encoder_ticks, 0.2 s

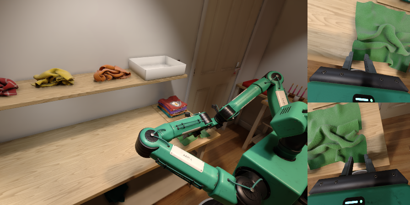R joints 136 27 -121 131 -90 64 -77, 470 -95 72, 43 -3 -90, -8 -100 0, 32. L joints 110 36 -96 129 81 -86 94, 488 100 73, 44 -1 -90, 0 -100 1, 32. Torso joints 395. Base. Camera 3 740 757, 70 -51 -51, -56 -83 7
3591,2356,676,3537,1029,2780,1170,32,3301,2463,961,3520,2965,1075,3112,32,395,0,0,2048

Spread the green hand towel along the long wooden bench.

3585,2345,678,3548,1031,2782,1190,32,3295,2453,958,3528,2966,1068,3131,32,396,0,0,2048
